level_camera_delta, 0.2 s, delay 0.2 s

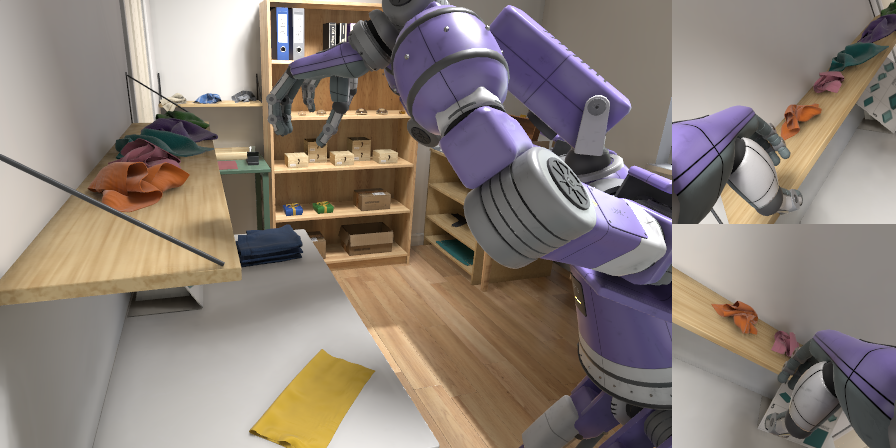R -19 106 997, -26 97 -2, -96 -26 -8, 40, tips 15 19 125, 21 75 126, 4 75 125, -13 74 122. L -44 106 696, -25 96 7, 93 26 -25, 40, tips 15 -20 124, 21 -74 125, 4 -74 125, -12 -75 122. Base. Camera 1460, 1 33 94, 100 -2 0

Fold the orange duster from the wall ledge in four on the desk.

R498501502500500500501t500500500 L499500503500500500501t500500500r500500500 B534455551
